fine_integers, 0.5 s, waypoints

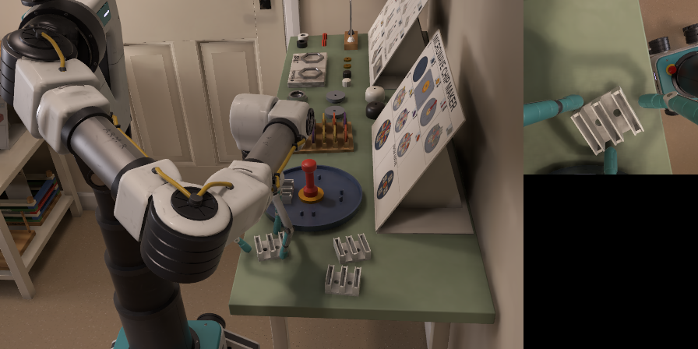R 337 -115 880, 0 0 -100, -69 73 0, 71, tips 0 -42 199, 36 21 200, -36 21 199. Base. Camera 477 -1017 1680, -13 81 -57, 99 9 -9
33652,-11455,87986,-11612,29190,-25,7117,0,-4196,19939,3648,2098,19961,-3641,2075,19941,0,0,0

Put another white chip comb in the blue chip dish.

33643,-11423,87955,-11738,29123,-33,4937,0,-3036,19845,2413,1395,19819,-2445,1420,19798,0,-1,0
